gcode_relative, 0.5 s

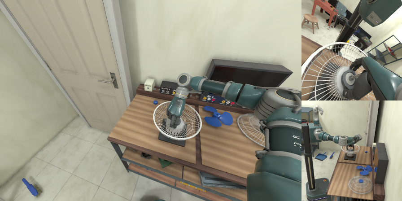R 460 -203 131, 1 1 -100, -81 59 0, 64, tips 15 7 124, 24 86 126, 6 86 126, -10 40 66, -22 39 59. Base. Camera 137 -16 595, 74 -10 -67, -14 -99 0

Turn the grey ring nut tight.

G91 G1 X0.0 Y-0.7 Z0.4 A-0.3 B0.0 C20.3 S50.5
M100 (thumb) 0.1 2.8 0.0
M100 (index) 0.0 -7.9 0.0
M100 (middle) 0.0 -10.2 0.0
